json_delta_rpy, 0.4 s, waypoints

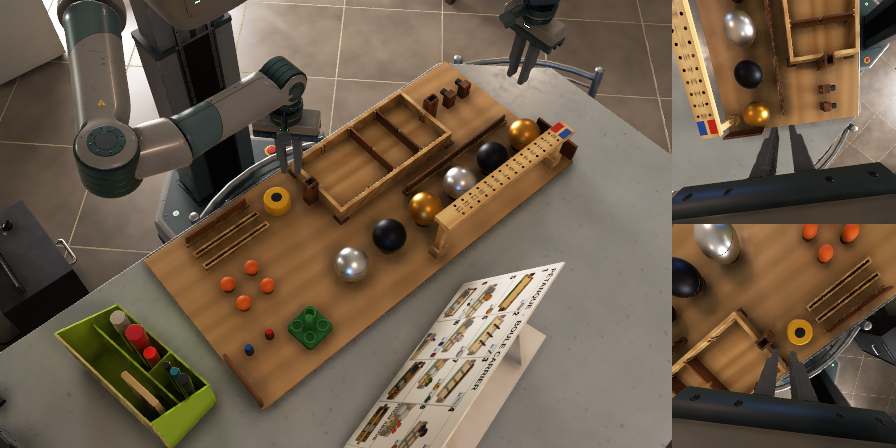R 475 -103 1005, 1 0 -100, -74 -67 0, 18. L 646 405 1073, 0 0 -100, -100 1 0, 20. Base. Camera 1197 -598 2181, -40 34 -85, 65 76 0

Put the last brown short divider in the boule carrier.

{"right": {"position": {"x": -26.5, "y": -115.0, "z": -7.3}, "rotation": {"roll": -0.1, "pitch": 0.2, "yaw": -27.1}}, "left": {"position": {"x": -0.1, "y": -0.7, "z": 0.4}, "rotation": {"roll": 0.1, "pitch": 0.0, "yaw": 0.0}}}
